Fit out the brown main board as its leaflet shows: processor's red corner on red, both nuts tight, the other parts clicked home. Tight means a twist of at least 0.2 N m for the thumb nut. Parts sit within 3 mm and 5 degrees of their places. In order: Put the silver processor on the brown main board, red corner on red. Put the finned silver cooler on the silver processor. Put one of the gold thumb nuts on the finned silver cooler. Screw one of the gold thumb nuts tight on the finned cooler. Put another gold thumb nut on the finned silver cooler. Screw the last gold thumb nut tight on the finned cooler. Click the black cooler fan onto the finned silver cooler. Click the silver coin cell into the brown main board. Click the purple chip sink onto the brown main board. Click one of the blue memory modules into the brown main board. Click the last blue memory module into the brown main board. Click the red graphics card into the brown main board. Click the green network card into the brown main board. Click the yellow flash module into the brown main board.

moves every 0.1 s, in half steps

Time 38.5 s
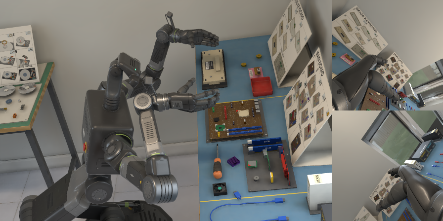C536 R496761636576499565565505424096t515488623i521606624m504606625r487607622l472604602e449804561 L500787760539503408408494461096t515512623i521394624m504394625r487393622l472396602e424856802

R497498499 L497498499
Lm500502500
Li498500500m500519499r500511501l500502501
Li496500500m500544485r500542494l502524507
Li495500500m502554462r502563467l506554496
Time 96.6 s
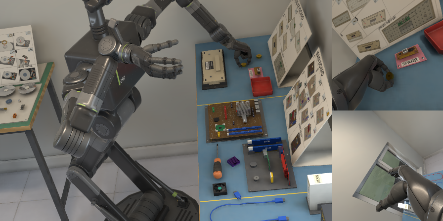C536 R480694586600499506506505400096t515488623i521606624m504606625r487607622l472604602e392743563 L544853811500600500403500477013t515473625i515434626m506456574r490459566l478461560e472744816

Lt501492498i501508498m500500497r500500497l501500497
Lt501489497i502510497
Lm500500497r500500497
Lt500489497i501511497m500500497r500500497l501500497
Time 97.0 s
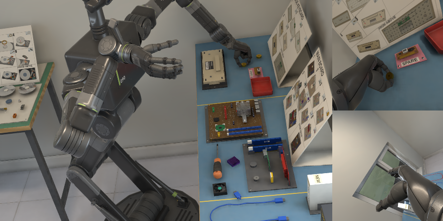C536 R480694586600499506506505400096t515488623i521606624m504606625r487607622l472604602e392743563 L544853811500600500403500477011t515471624i516436625m506456571r490460563l479461557e472744816

Lm500500497
L501496497m500500497r500500497
L501486497m500500497r500500497l500500498
L500472496501498502500
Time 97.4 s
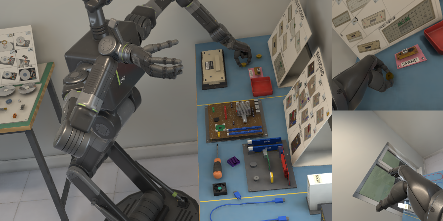C536 R480694586600499506506505400096t515488623i521606624m504606625r487607622l472604602e392743563 L544853811500600500403500477011t515471624i515436625m506456567r491460559l479461554e472744816

L497454481501492502500m500500497r500499498l500499498
L493446463500486500500
L491446437500478500500
L488454415500474500500m500499498r499499499l500499499
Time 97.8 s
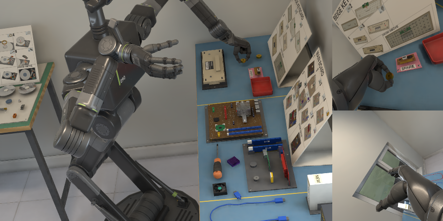C536 R480694586600499506506505400096t515488623i521606624m504606625r487607622l472604602e392743562 L543843804500600500405500467011t515471624i515436625m506456564r491459558l479460552e473735815

L487466400500472500500
L486476394500474500500
L485484392501476502500r500499499l500499499
L485488392501478502500
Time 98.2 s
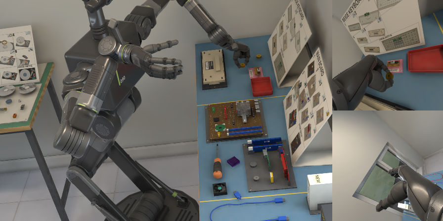C536 R480694586600499506506505400096t515488623i521606624m504606625r487607622l472604602e392743563 L540837782500600500413500450011t515471624i515436625m506455563r490458557l479459551e473744816

L485492392500478500500
L485496392500478500500
L487498391500480500500
L486502389501478502500
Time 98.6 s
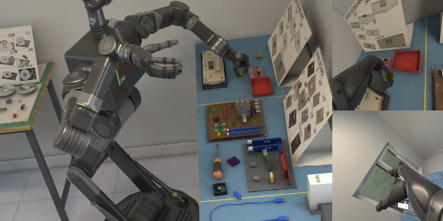C536 R480694586600499506506505400096t515488623i521606624m504606625r487607622l472604602e392743563 L537836760500600499422500437011t515471624i515436625m506455563r490458556l478458551e474777810

L486504389501478502500
L487506391500476500500
L487506409500478500500
L491508428500480500500e542526430
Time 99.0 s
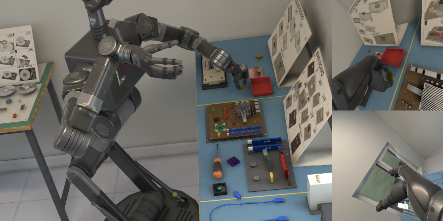C536 R480695586600499506506505400096t515488623i521606624m504606625r487607622l472604602e392743563 L534838739500600499433499425011t515471624i515436625m506455563r490458556l478458551e481798790

L492510439500482500500e563470457
L493510449500482500500e571444466
L494512460500482500500e560450468
L497514477e533474477
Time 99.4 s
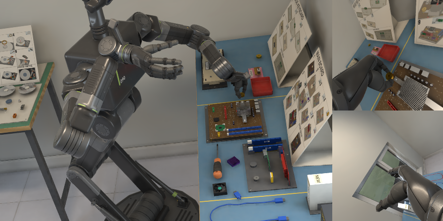C536 R480695586600499506506505400096t515488623i521606624m504606625r487607622l472604602e392743562 L533840728500600500444500417011t515471624i515436625m506455563r490458556l478458551e494791781

L497516490499496503500e510494490
L497510499
L498506501
hold
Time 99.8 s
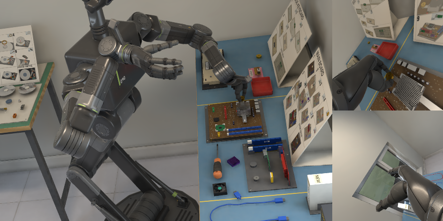C536 R480695586600499506506505400096t515488623i521606624m504606625r487607622l472604602e392743562 L533842726499600500445499416011t515471624i515436625m506455563r490458556l478458551e495790779

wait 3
L498498501
L499498503
hold
L499498503
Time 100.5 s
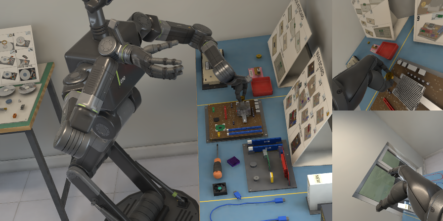C536 R480695586600499506506505400096t515488623i521606624m504606625r487607622l472604602e392743563 L533843726499600500445499416011t515471624i515436625m506455563r490458556l478458551e495790780

hold
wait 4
L500500500
L500504500499500498500
L500506500
